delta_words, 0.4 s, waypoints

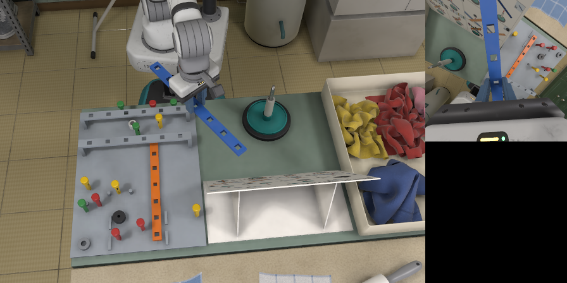R -34 869 610, 0 100 0, -76 0 -65, 26. Camera 1208, 1 87 50, 100 -1 0

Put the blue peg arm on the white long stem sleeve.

R right 99 down 42 away 84 ccw 26 close 25
